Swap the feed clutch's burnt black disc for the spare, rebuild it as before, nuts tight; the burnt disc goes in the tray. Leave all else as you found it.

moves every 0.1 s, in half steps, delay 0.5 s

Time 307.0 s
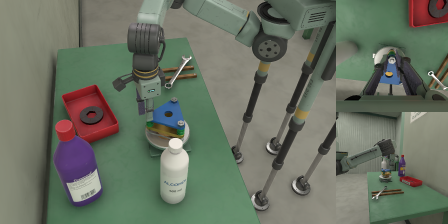C547 R490668409500600500466500594019e508621497

R502476501500498500500
R505472503500482500500
R508476506500460500500e496508499
R512482508500436500500
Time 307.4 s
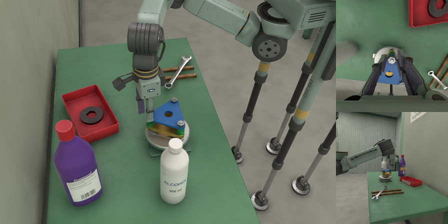C547 R490668409500600500467500594027e508621497

R515488513500420500500
R519490515500410500500
R519490515500406500500
R519494515500408500500
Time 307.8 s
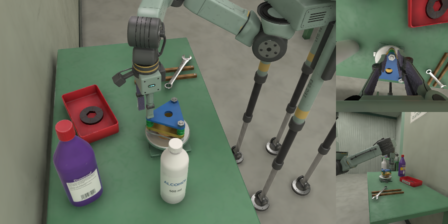C547 R491664410500600500462500593027e509619497

R520496516501408498500e503502514
R520496516501406498500e504498515
R520496516500406500500e508492517
R520500516500408500500e506496519
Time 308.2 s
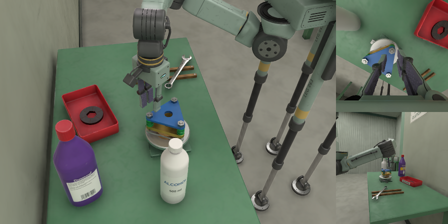C547 R494661412500600500420500560027e508623498

R520500516500408500500e503502517
R520500516500408500500e506498516
R520502516500406500500e503506517
R520502516500408500500e506500516
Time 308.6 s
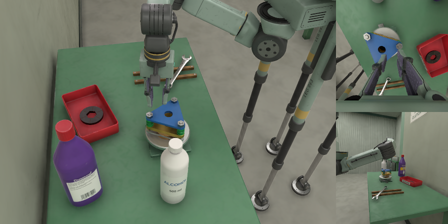C547 R498659415500600500400500497027e508625501

R520504516501408498500e503504514
R519506518501408498500e508496517
R520506516500406500500e503506517
R519508515500406500500e508498517
